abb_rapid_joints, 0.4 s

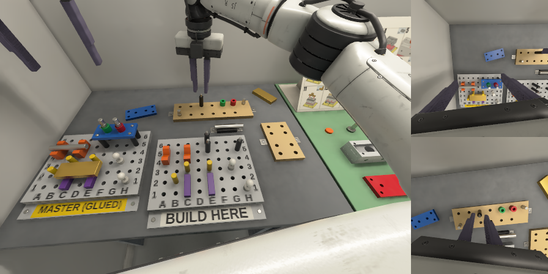R joints 98 6 -88 42 -86 98 -121, 610 -98 943, 0 0 -100, -39 -92 0, 27. L joints 125 21 -118 50 123 -101 24, 570 234 1087, 0 0 -100, 0 -100 0, 128. Torso joints 291. Base. Head -12 51. Camera 144 -16 1254, 61 -13 -78, -21 -98 0
T_ROB_R: MoveAbsJ [98.2,6.3,-88.4,41.8,-86.5,97.8,-121.4], vmax, fine, tool0;
T_ROB_R: g_MoveTo 26.8;
T_ROB_L: MoveAbsJ [125.0,21.5,-117.7,50.5,123.1,-101.0,24.2], vmax, fine, tool0;
T_ROB_L: g_MoveTo 128.0;
Set_torso [291.4];
Set_base [0.0,0.0,0.0];
Set_head [-12.0,51.2];

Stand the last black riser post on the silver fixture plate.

T_ROB_R: MoveAbsJ [95.0,7.5,-89.4,44.5,-87.5,94.5,-120.2], vmax, fine, tool0;
T_ROB_L: MoveAbsJ [125.1,21.5,-117.7,50.5,123.1,-101.0,24.2], vmax, fine, tool0;
